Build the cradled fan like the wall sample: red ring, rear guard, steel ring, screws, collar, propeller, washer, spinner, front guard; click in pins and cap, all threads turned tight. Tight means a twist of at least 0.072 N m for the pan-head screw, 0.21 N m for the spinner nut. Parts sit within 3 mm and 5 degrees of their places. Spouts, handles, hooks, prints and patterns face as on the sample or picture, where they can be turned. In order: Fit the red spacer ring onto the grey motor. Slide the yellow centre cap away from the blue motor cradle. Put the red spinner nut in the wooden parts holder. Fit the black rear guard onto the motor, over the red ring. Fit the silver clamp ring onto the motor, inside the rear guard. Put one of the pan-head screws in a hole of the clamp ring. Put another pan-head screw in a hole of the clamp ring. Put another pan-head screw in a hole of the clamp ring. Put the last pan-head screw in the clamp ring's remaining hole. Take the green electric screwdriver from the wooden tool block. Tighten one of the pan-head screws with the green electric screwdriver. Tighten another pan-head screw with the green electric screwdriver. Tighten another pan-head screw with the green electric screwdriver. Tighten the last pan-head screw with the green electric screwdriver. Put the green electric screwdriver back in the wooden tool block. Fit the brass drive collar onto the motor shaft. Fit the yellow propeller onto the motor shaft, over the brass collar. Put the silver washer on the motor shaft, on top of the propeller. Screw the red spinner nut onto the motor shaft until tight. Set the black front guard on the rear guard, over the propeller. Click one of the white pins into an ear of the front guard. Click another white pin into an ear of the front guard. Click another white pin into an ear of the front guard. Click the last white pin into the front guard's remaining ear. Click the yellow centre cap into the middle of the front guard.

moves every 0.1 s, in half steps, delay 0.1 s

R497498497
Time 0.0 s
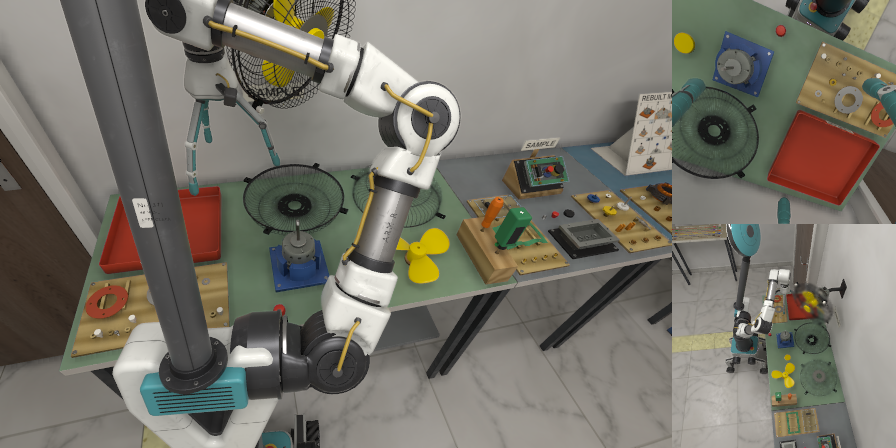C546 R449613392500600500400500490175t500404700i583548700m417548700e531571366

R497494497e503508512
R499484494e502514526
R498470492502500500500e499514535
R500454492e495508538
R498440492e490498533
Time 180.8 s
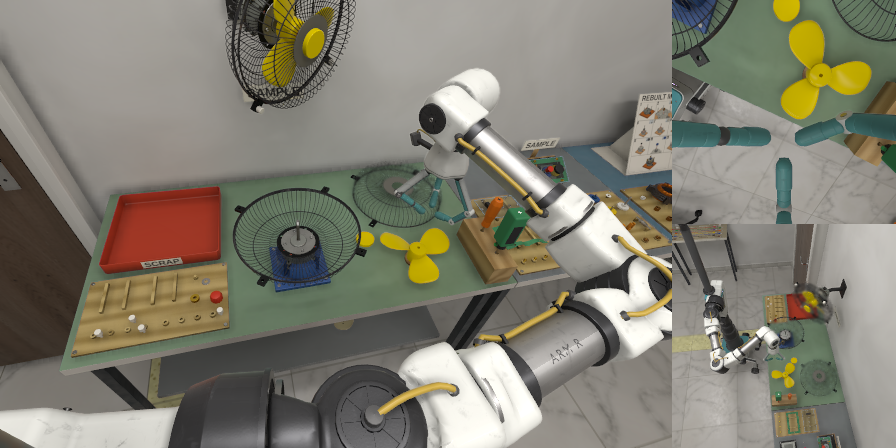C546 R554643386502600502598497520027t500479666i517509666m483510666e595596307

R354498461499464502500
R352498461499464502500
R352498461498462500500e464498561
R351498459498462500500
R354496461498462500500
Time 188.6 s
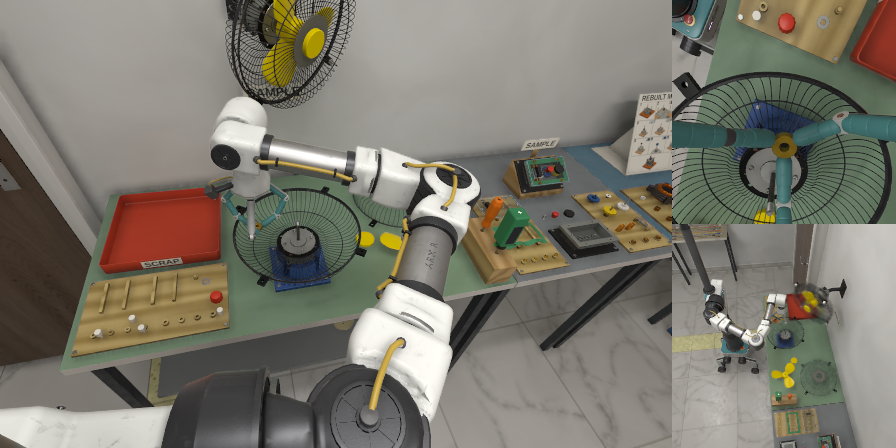C546 R463662389500600500490500600018t500485666i514508667m487508667e548599355

R593498542
R575498535
R552498524
hold
hold
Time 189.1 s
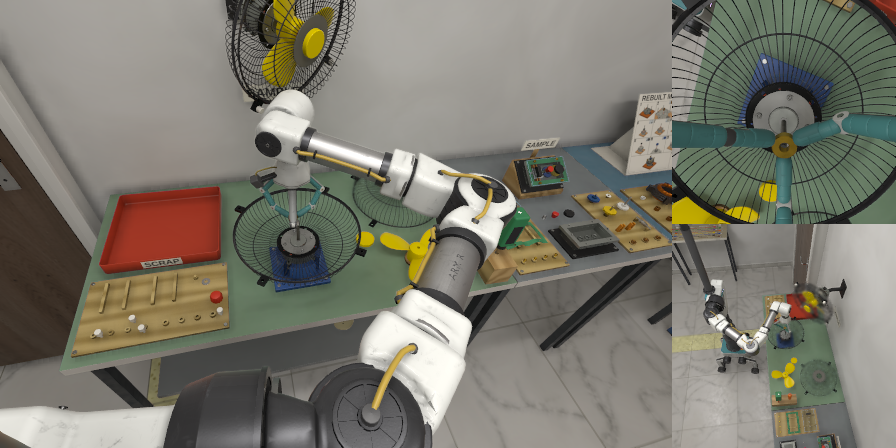C546 R481662398500600500490500600018t500485666i514508667m487508667e558600349

R502496500
hold
hold
hold
R498506499
R500514498
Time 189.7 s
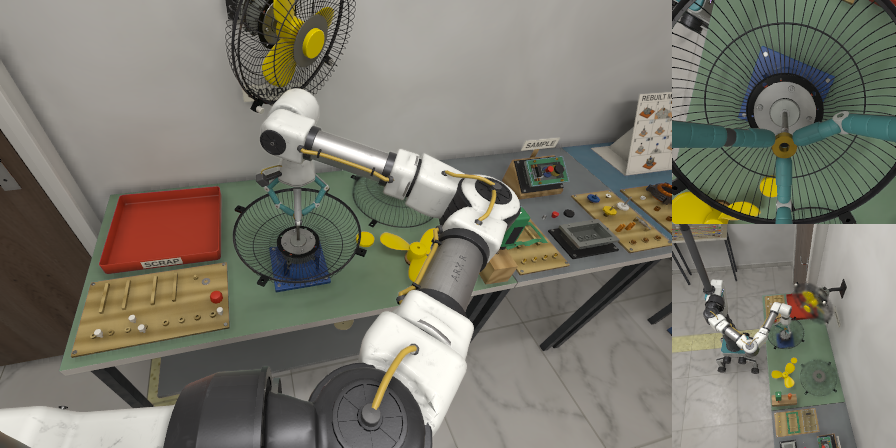C546 R483662398500600500490500600018t500485666i514508667m487508667e559600348

R500518498
R500516498
R500512498
R497510497
R497508497
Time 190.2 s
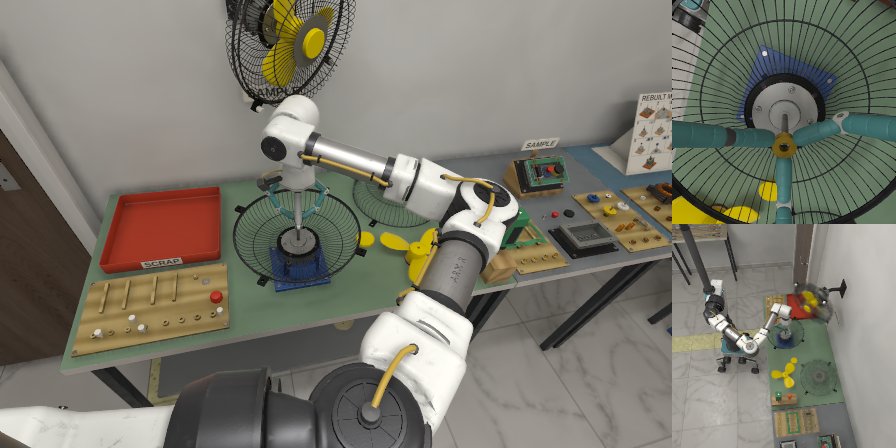C546 R483665399500600500490500600018t500485666i514508667m487508667e559601348

hold
hold
hold
hold
R500522498e505506497
R500546498t500503498i497497499m503498499e503518497
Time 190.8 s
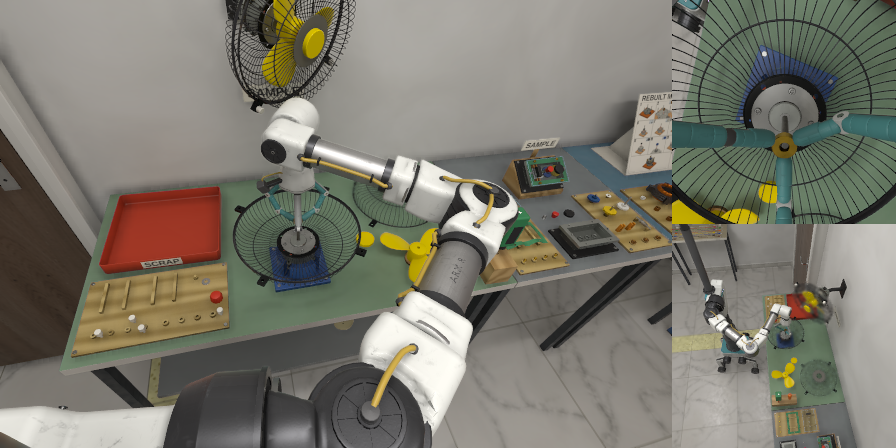C546 R483666398500600500490500600018t500485666i514508667m487508667e559602348

R500568498e505528495
R500576498e503534495
R499568496
R500554498t500501500i497499499m502498500
R498534499
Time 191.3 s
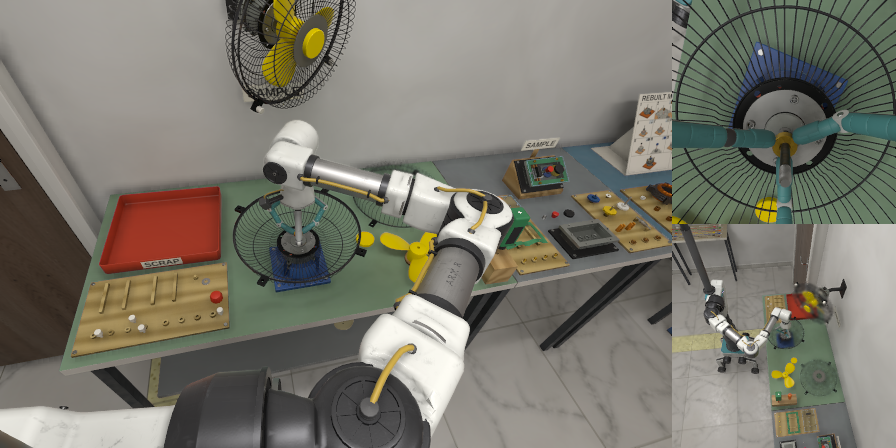C546 R483679398500600500490500600018t500485666i515507668m487508667e559606348

Rm502498499
Rt500502499
hold
hold
R499496496t500501499i498499499m501499499
R499494496t500499500i499500500m500500501
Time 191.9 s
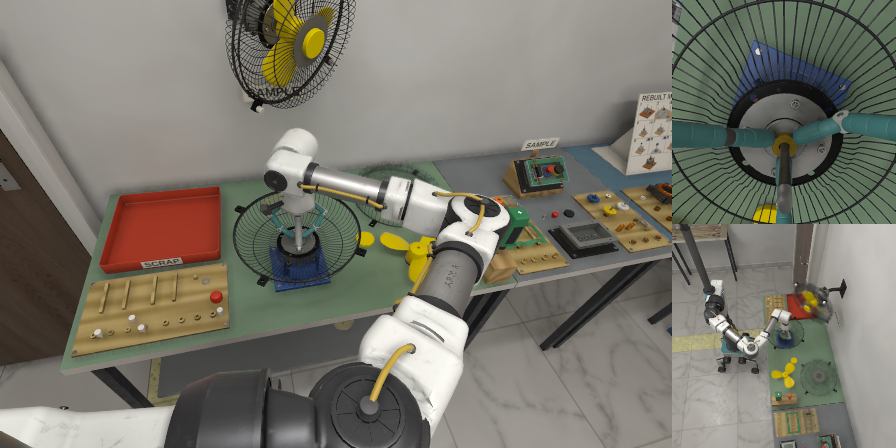C546 R483682399500600500490500600018t500484667i515507668m487507668e559609347

R499480496i501501500m499500500
R500462498t500498500i502501500m499501500
R498438499t500498500m498501499
R498418499t500496500i503502500m496502500
R498400499t500496501i503502500m495503500
